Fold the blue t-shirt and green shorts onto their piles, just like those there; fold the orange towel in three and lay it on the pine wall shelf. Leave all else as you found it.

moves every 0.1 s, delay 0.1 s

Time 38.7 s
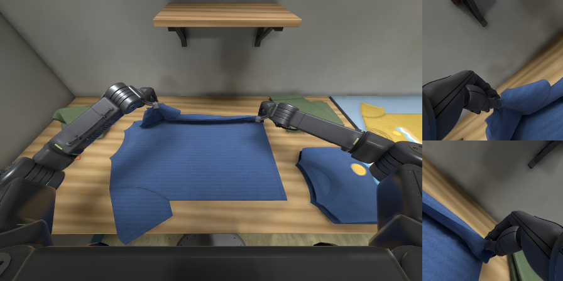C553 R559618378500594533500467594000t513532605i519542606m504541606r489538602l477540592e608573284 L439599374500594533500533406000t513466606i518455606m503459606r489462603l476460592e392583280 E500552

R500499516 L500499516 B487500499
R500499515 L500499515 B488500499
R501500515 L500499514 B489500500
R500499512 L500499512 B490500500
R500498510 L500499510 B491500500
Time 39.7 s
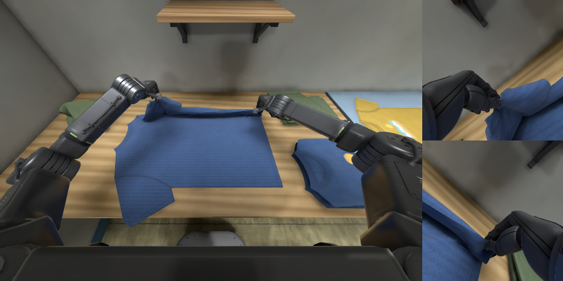C553 R559618389500594533500467594000t513532605i519542606m504541606r489538602l477540592e601573290 L438599385500594533500533406000t513466606i518455606m503459606r489462603l476460592e399583286 E500552

hold
hold
L500499498
hold
hold
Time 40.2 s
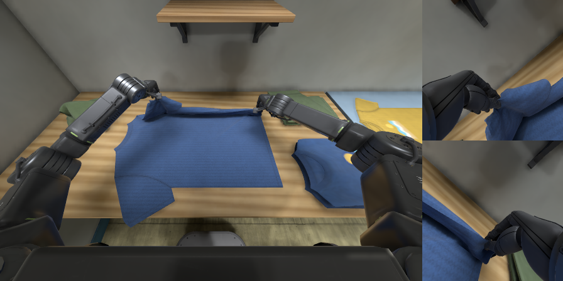C553 R559618390500594533500467594000t513532605i519542606m504541606r489538602l477540592e601573290 L438599386500594533500533406000t513466606i518455606m503459606r489462603l476460592e399583286 E500552

hold
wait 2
R499498492 L500499483502500500500
R499498486 L499499468504499500500
R499498481 L499502457506499500500
R500500481 L499506455507500500500
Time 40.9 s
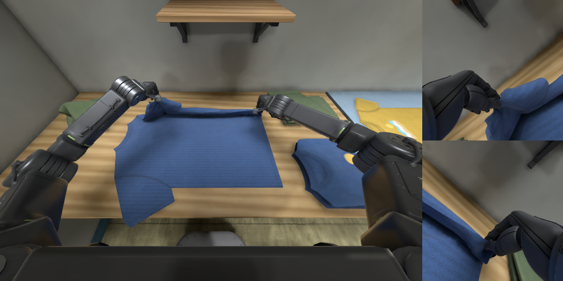C553 R559618388500594533500467594000t513532605i519542606m504541606r489538602l477540592e602573289 L438599381500594535500535406000t513466606i518455606m503459606r489462603l476460592e396584283 E500552

R499502483 L500513456507500500500
R500505485 L501517459506500500500
R500506486 L501521462506500500500
R500507487 L501523465506501500500
R500507488 L501526469507501500500
